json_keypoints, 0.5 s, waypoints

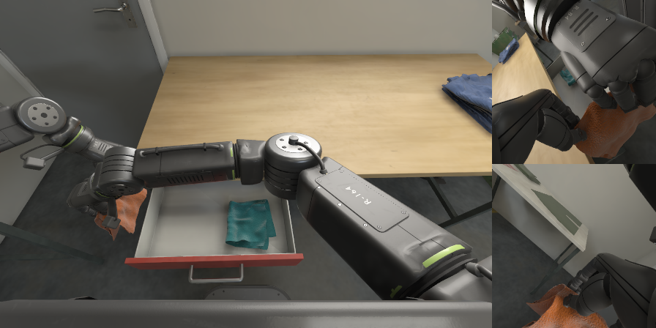R 311 347 904, 0 20 -98, 0 98 20, 0, tips 11 28 104, 18 40 105, 3 41 106, -11 41 103, -23 40 92. L 411 335 903, 0 20 -98, 0 98 20, 0, tips 15 -29 105, 18 -41 105, 4 -40 104, -10 -37 101, -23 -40 92. Base. Head 0 54. Camera 126 4 1360, 58 0 -81, 0 -100 0
{"right": {"points": [311.6, 323.1, 1021.6, 311.0, 337.1, 902.0, 311.0, 356.7, 905.9], "thumb": [10.6, 28.1, 104.4], "index": [17.8, 39.5, 104.6], "middle": [3.2, 40.8, 106.3], "ring": [-11.3, 40.6, 103.3], "little": [-22.9, 39.7, 92.0]}, "left": {"points": [410.6, 311.2, 1020.7, 410.7, 344.6, 905.0, 410.7, 325.0, 901.0], "thumb": [14.7, -28.8, 104.5], "index": [18.1, -41.3, 105.3], "middle": [3.9, -40.1, 104.5], "ring": [-10.0, -36.7, 101.5], "little": [-22.7, -40.1, 91.9]}, "base": [0.0, 0.0, 0.000], "head": [0.001, 0.950]}

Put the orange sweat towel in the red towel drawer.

{"right": {"points": [307.8, 327.0, 1014.6, 307.3, 341.7, 895.1, 307.3, 361.3, 899.2], "thumb": [17.7, 65.6, 83.5], "index": [14.8, 20.8, 93.8], "middle": [4.7, 27.6, 98.6], "ring": [-10.7, 38.8, 102.4], "little": [-22.8, 39.7, 92.0]}, "left": {"points": [407.6, 314.9, 1014.5, 407.7, 349.7, 899.2, 407.8, 330.1, 895.0], "thumb": [18.0, -65.1, 84.5], "index": [14.6, -19.2, 93.3], "middle": [4.4, -32.1, 99.9], "ring": [-9.7, -34.9, 100.0], "little": [-22.8, -40.0, 91.9]}, "base": [0.2, -0.1, 0.000]}
